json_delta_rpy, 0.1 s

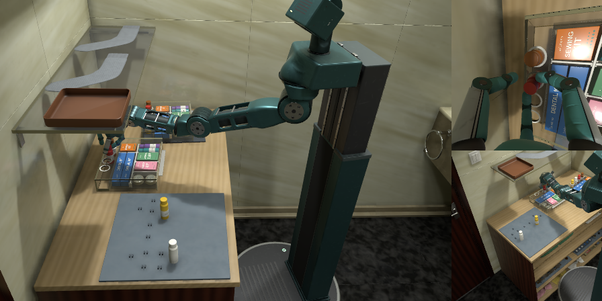R 714 -370 97, 30 -25 -92, -69 61 -39, 37, tips 0 -27 153, 24 14 152, -24 14 152. Base. Camera 592 1033 1014, -22 -79 -57, -97 24 4

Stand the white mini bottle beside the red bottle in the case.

{"arm": {"position": {"x": 0.0, "y": -0.1, "z": 5.8}, "grip": 0.26}}
